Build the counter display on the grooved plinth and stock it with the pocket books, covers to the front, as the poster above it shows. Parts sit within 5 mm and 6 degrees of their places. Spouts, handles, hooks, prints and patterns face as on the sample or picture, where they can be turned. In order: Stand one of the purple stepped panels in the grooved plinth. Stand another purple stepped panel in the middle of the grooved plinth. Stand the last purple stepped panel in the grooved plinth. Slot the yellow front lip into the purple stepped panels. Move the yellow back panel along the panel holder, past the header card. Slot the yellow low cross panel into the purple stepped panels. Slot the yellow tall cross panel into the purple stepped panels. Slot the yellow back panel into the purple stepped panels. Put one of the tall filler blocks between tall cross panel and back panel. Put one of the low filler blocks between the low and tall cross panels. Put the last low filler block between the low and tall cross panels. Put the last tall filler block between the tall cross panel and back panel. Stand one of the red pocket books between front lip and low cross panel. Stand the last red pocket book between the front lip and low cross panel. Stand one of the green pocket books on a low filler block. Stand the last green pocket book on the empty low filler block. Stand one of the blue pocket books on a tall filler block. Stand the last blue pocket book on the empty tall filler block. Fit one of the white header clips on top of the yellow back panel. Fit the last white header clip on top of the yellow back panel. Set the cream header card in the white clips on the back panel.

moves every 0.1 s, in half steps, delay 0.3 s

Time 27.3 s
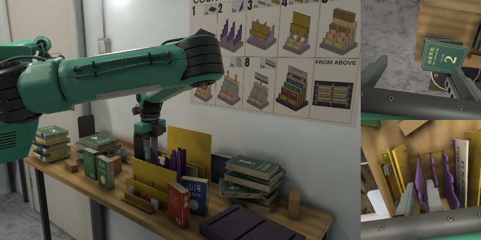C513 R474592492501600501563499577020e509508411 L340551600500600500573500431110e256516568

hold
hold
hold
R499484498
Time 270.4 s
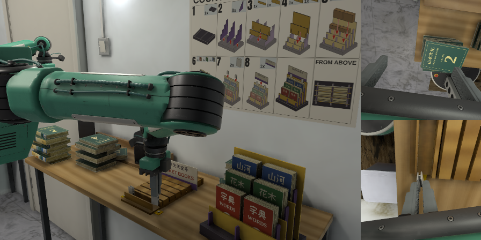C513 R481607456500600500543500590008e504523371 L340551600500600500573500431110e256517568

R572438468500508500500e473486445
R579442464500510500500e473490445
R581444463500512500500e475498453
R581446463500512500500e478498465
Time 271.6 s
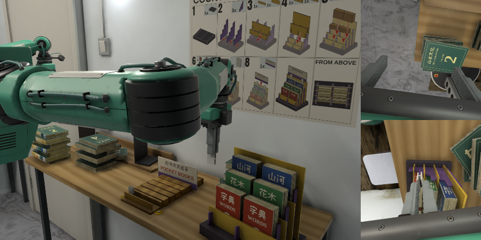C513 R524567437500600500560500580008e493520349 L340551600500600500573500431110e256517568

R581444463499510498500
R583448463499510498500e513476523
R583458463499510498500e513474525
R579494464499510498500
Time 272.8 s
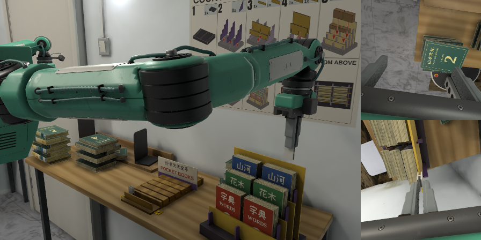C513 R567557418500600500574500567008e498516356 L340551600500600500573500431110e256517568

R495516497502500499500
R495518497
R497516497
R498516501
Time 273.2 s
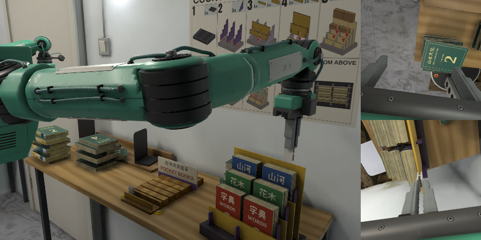C513 R567559418501600500574500567008e497517356 L340551600500600500573500431110e256517568

R498522501
R498528499
R499532498
R499532498
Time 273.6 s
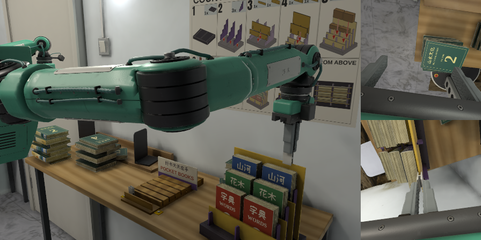C513 R566561418501600501574499567008e497517355 L340551600500600500573500431110e256517568

R499532498
hold
hold
R499524498
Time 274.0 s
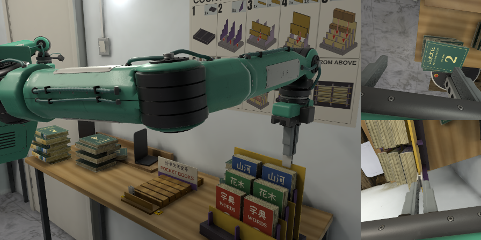C513 R566562418501600501574498567008e497518355 L340551600500600500573500431110e256517568

hold
hold
R499526496
R499530496
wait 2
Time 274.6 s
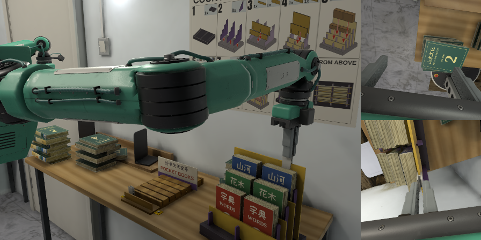C513 R566563418501600501574498567008e497518355 L340551600500600500573500431110e256517568

R499528498
R499532498
hold
hold
hold
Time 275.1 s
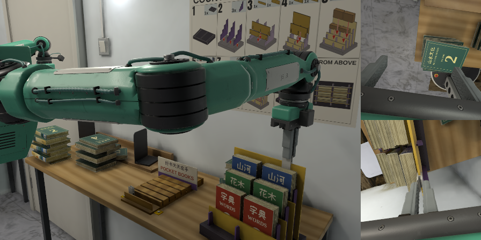C513 R566564418501600501574498567008e497518355 L340551600500600500573500431110e256517568

hold
R499532496
R499534496
R501534496
hold
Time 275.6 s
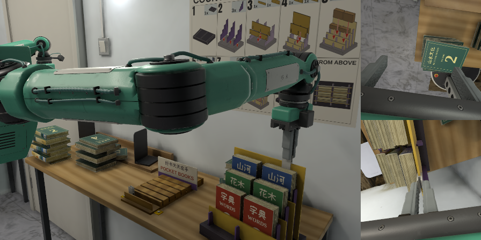C513 R566565419501600501574498567008e497518355 L340551600500600500573500431110e256517568

hold
hold
R501532496
R501536496
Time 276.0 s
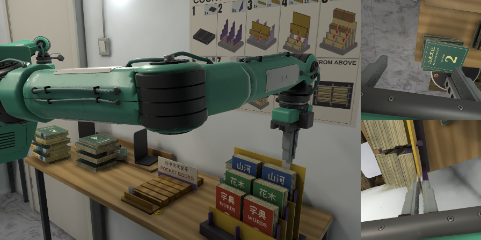C513 R566565419501600501574498567008e497518355 L340551600500600500573500431110e256517568

hold
R501532496499500502497
hold
hold
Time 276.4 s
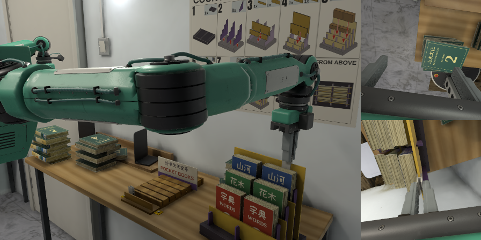C513 R566566419501600501574498567008e497518355 L340551600500600500573500431110e256517568

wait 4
R501532496
R501536496
R501538496
R501542496
R501544496
hold
hold
R499524498498500501500
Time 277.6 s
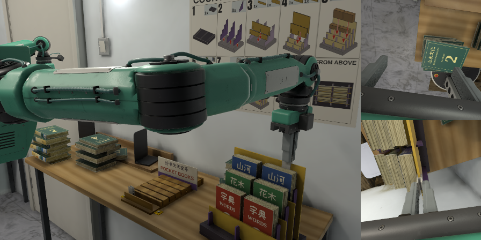C513 R566566419501600502574498567007e497518355 L340551600500600500573500431110e256517568

R499508498500500500512
R500506500
hold
hold
hold
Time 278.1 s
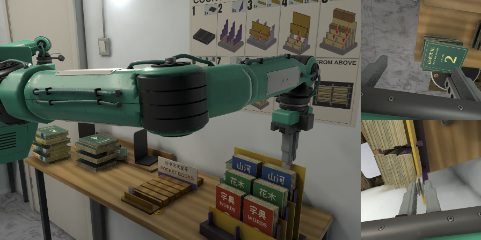C513 R566567419501600502574498567019e497519355 L341551600500600500573500431110e256517568

R499500498
hold
hold
hold
R498482501
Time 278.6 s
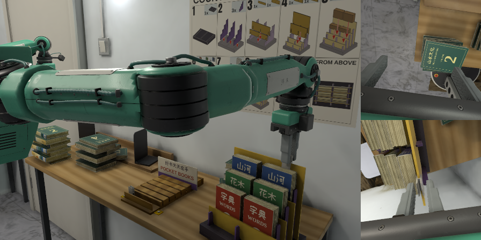C513 R566567419501600502574498567019e497519354 L340550600500600500573500431110e256517568

R498462501e501488504
R492446502e501482504
R480444510500498500497
R449472526
R422506542
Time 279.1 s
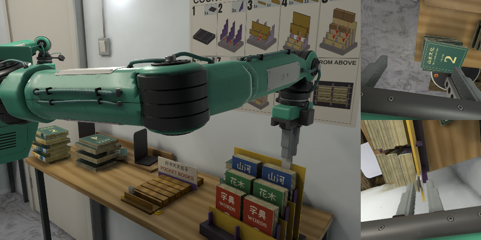C513 R566562419501600502574498567019e497517355 L340550600500600500573500431110e256517568

R411526547
R407534548501498502500
R407536546
R409536546
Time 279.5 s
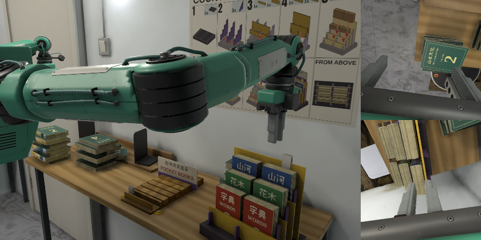C513 R556556424502600501574498567016e495517353 L340551600500600500573500431110e256517568

R409536548499500502500
R407534548499498502500e505492511
R409534548
R409534548
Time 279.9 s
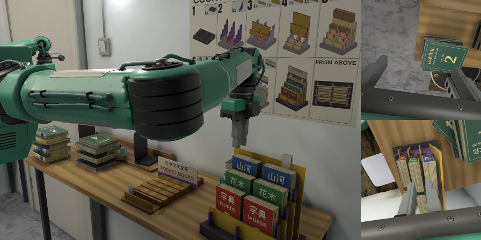C513 R534564436502600501573498568016e495519351 L340551600500600500573500431110e256517568

R409536548
R411536547501498502500
R409536548
R409534546
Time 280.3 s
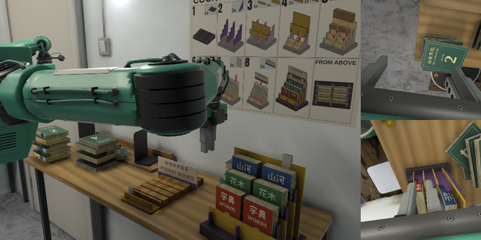C513 R514571447502600500573499569016e497518355 L340551600500600500573500431110e256517568

R411534545501498502500e525488562
R411534547499498502500e529486567
R411534547e528492579
R411536545e526496586
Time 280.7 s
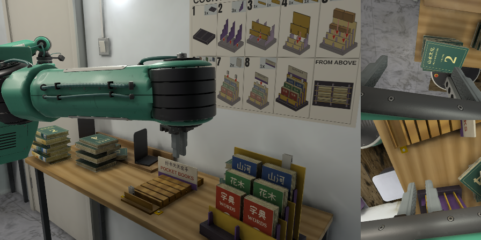C513 R496578456501600501572499569016e501517363 L340551600500600500573500431110e256517568

R413534545501498502500e521498594
R415538544
R427552537
R443562528
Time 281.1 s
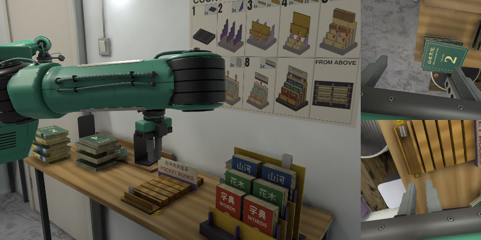C513 R474587469501600500571500570016e508515386 L340551600500600500573500431110e256517568

R465566516
R483562507500500500500
R494538500
R499512498
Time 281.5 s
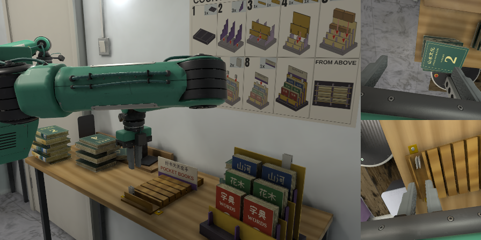C513 R461597476500600500571500571016e511519400 L340551600500600500573500431110e256517568

hold
hold
R500516500500502500500e500502508
R498530501500504500500e500510508
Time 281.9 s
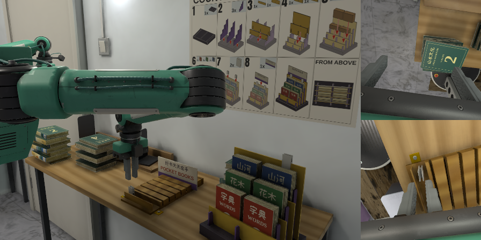C513 R459605477500600500571500571016e511524405 L340551600500600500573500431110e256517568

R498536501e502514506
R499538498500502500500e500518506
R499528498e498512509
R499516498
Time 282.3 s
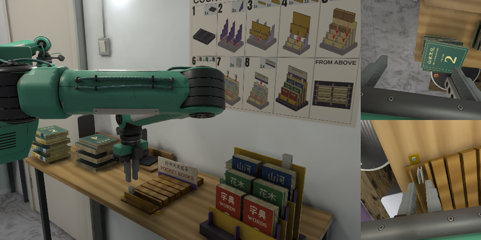C513 R459609477500600500572500570016e511526406 L340551600500600500573500431110e256517568

R499508498
R499506498
hold
hold
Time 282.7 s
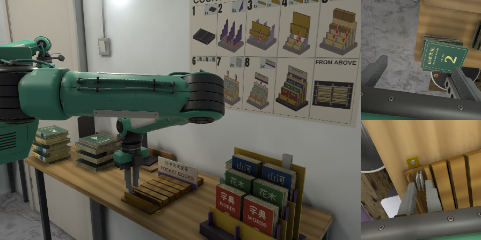C513 R459614477500600500572500569016e511528407 L340551600500600500573500431110e256517568

R498500499500500500490
hold
R499502498
hold
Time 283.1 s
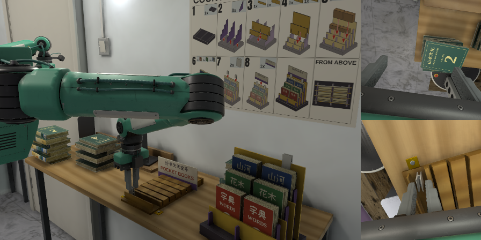C513 R459615477500600500572500569016e511528407 L340551600500600500573500431110e256517568

hold
R499502498500500500497
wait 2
R499486498
R499468498
R500458500
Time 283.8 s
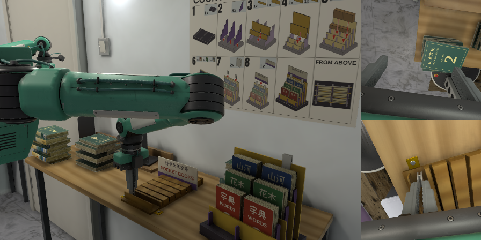C513 R459615477500600500572500569007e511528407 L340551600500600500573500431110e256517568

R500452500
R505436496
R513418494e498450471
R528410488
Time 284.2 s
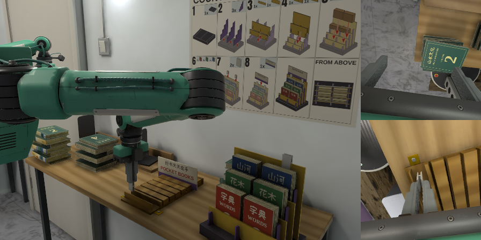C513 R459607477500600500572500569007e511525406 L340551600500600500573500431110e256517568

R541414483
R555426475
R569436471502500499500
R578450466
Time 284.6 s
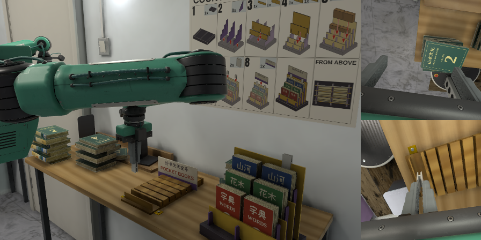C513 R465586475500600500572500569007e510514395 L340551600500600500573500431110e256517568

R583462463
R587468462
R589472461500502500500e479500439
R589472461e480498449
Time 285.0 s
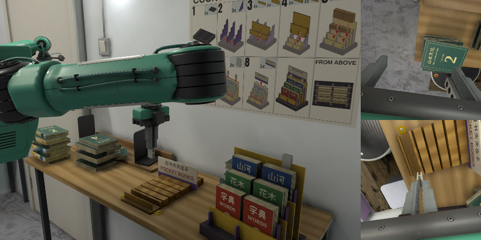C513 R482574468500600500572500569007e506513378 L340551600500600500573500431110e256517568

R589470461
R588472459499500498500
R588472459
R587472462
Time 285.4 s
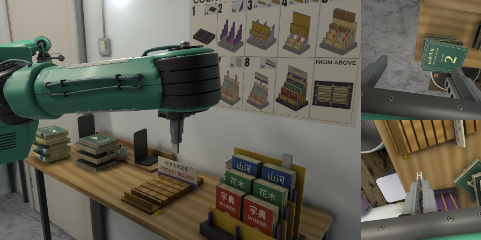C513 R502567459499600500573501568007e502513366 L340551600500600500573500431110e256517568

R587472462499502498500
R589472461e495496491
R589472461e496490495
R589472461
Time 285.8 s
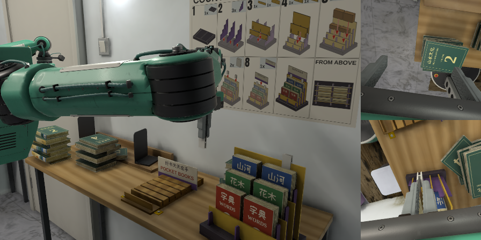C513 R519561452499600500573501568007e500515361 L340551600500600500573500431110e256517568

R583478463
R563504472
R539528483
R518524491
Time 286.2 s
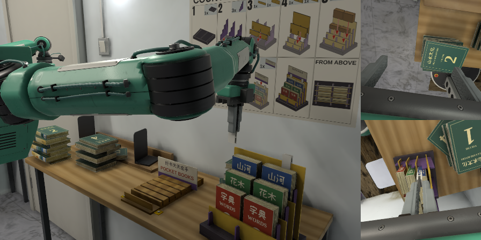C513 R539554443499600500574501567007e499514360 L340551600500600500573500431110e256517568

hold
R498502499
R498502499499502498500
hold
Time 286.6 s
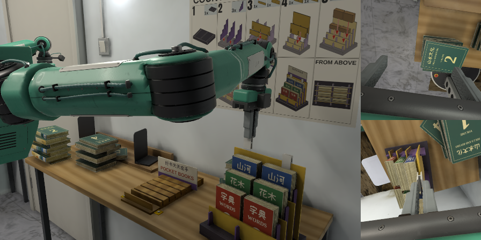C513 R547558440499600500574501568007e499515360 L340551600500600500573500431110e256517568

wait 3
R498500501
hold
hold
R498500499
hold
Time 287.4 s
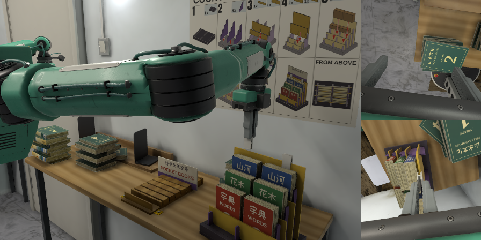C513 R547558440500600499574500567007e499515360 L340551600500600500573500431110e256517568

hold
R499508498502500499500
R499516498501498498500
R499518496501498498500
R497518497
R498516499
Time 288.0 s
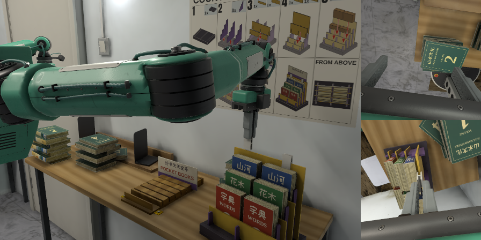C513 R547559440501600500574499567007e499515360 L340551600500600500573500431110e256517568

R499518498
R499522498
R499524498
R499522496
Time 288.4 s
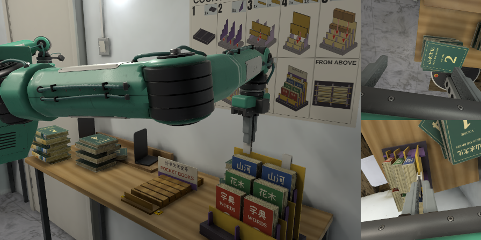C513 R547562440501600501574498568007e499516359 L340551600500600500573500431110e256517568

R499520496
hold
hold
hold
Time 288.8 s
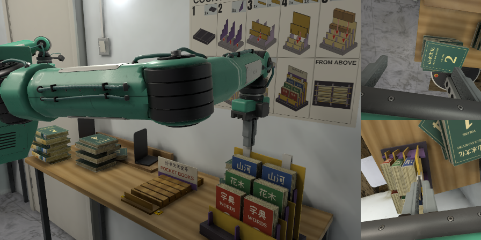C513 R546564440502600501574498568007e499516359 L340551600500600500573500431110e256517568

R501520498
R501524498
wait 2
R499514498
R499506498500500500512
R498504499
hold
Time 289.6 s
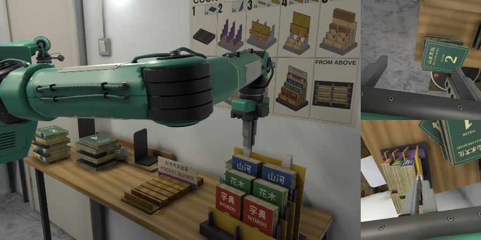C513 R546564440502600501574498568007e499516359 L340551600500600500573500431110e256517568

hold
hold
hold
R500482500
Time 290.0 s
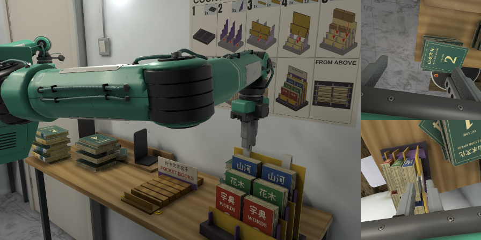C513 R546564440502600501574498568019e499517359 L340551600500600500573500431110e256517568

R499462502e502486506
R486456516500498500500e503480510
R470462535
R455494554500496500500
R444526567500494500500
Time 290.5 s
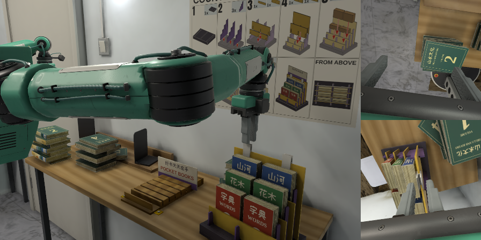C513 R546560441502600501574498568019e499515359 L340551600500600500573500431110e256517568

R440542570501496502500
R441542572501496502500
R440542570500496500500e518490549
R440542570500496500500
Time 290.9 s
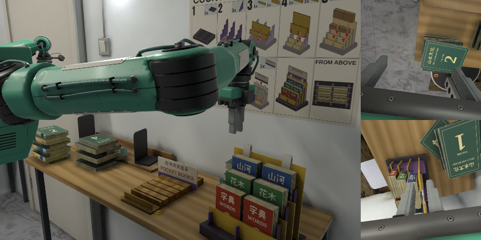C513 R537558452502600501571498570019e501513365 L340551600500600500573500431110e256517568

R440540570502494501500
R441542572
R441542572500496500500e516500566
R441542572500494500500e514498573
